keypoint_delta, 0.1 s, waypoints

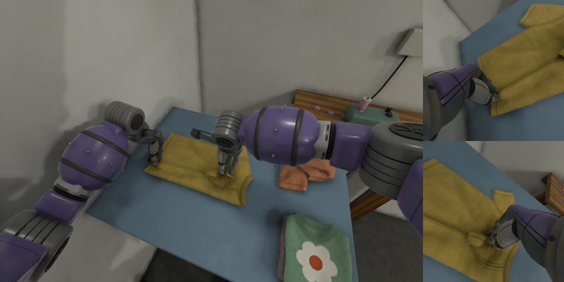R 37 515 340, -13 94 -31, 34 34 88, 0, tips 15 38 124, 21 51 126, 6 50 125, -12 47 122. L -187 517 375, -7 94 -33, -20 -34 -92, 0, tips 16 -39 125, 21 -52 126, 5 -47 124, -13 -47 122. Base. Head 8 48. Camera 545, 0 74 67, 100 0 0

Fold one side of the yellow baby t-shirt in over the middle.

R503499506493493482506507517t500483500i499521501m497517500r500524501 L502498505496495484503507519t499517499i499480499m499476502r499476501 B500500500 E501500
